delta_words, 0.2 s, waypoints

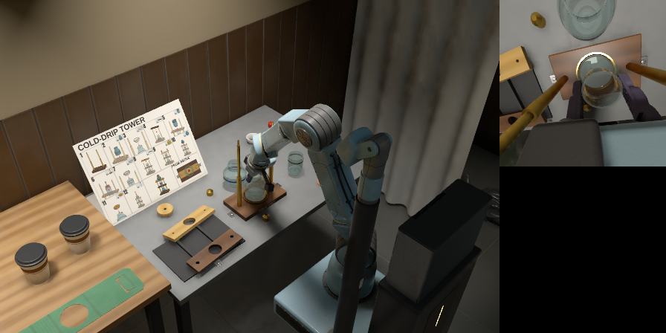R 1 1172 1377, -25 93 28, 74 0 67, 47. Base. Camera 1285, 0 63 78, 100 0 0

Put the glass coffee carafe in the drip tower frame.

R down 4 near 1 tipaway 0 open 15 B500499500
